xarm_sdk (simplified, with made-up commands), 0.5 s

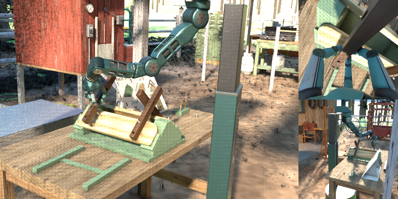R 494 253 183, -6 -41 -91, -97 22 -3, 20, tips 0 -27 154, 12 7 150, -12 7 151. Base. Camera -315 1779 641, 32 -91 -25, -94 -34 4
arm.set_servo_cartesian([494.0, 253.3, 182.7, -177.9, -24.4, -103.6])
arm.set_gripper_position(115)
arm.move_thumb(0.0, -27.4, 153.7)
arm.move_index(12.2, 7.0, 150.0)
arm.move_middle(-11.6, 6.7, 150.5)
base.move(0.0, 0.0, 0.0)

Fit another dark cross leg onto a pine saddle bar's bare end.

arm.set_servo_cartesian([492.5, 249.2, 179.2, -177.8, -24.5, -103.7])
arm.set_gripper_position(32)
arm.move_thumb(0.0, 4.5, 137.0)
arm.move_index(4.3, -10.9, 141.9)
arm.move_middle(-5.6, -9.3, 143.5)
